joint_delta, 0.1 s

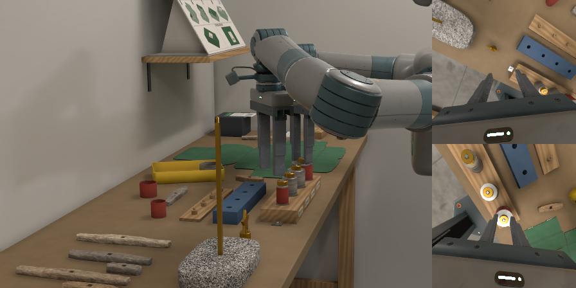R joints 94 10 -80 121 98 -97 -122, 408 38 891, 0 0 -100, 81 -59 0, 35. L joints 108 74 -86 131 -72 103 -84, 406 381 943, 0 0 -100, 60 -80 0, 65. Torso joints 558. Base. Camera 47 1859 1290, 31 -93 -19, -95 -31 -2

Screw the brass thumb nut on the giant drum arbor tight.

R494499506500497492392500 B500500500
